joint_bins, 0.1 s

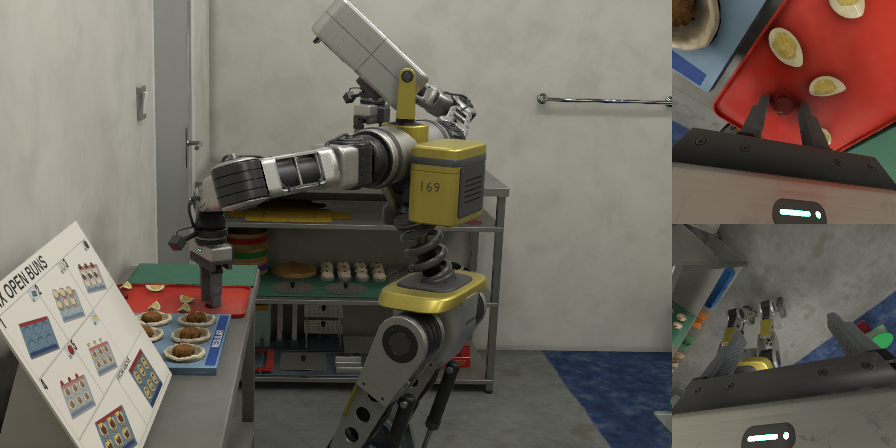R joints 116 75 -79 130 -60 112 -118, 276 -279 1135, 0 0 -100, -1 -100 0, 110. L joints 89 85 -108 127 78 -74 107, 307 336 882, 0 0 -100, 89 -46 0, 40. Torso joints 425. Camera -813 1714 1429, 50 -84 -21, -86 -52 3

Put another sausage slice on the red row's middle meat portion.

128 128 128 128 128 128 128 255 127 128 127 128 127 129 129 93 128
